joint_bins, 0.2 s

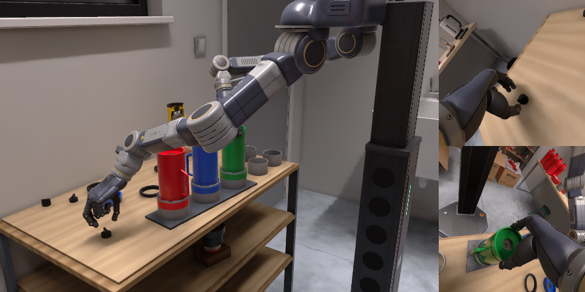R joints 14 72 -83 68 108 -89 -89, 417 17 234, -1 0 -100, -79 62 1, 81, tips 14 -3 125, 23 95 128, 6 92 126, -10 43 56, -22 42 51. L joints 64 59 -98 59 26 -59 86, 520 522 67, 0 0 -100, -42 -91 0, 39, tips 15 -20 124, 24 -74 126, 6 -74 126, -10 -40 66, -21 -39 60. Torso joints 671. Base. Camera -345 1141 615, 56 -77 -31, -81 -59 -1

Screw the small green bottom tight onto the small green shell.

158 121 122 167 109 174 204 175 128 128 128 128 128 128 128 128 128 128 128 128 128 128 128 128 128 128 128 129 128 127 69 128 125 128 128 130 128 128 129 128 128 128 128 128 128 128 127 128 128 128
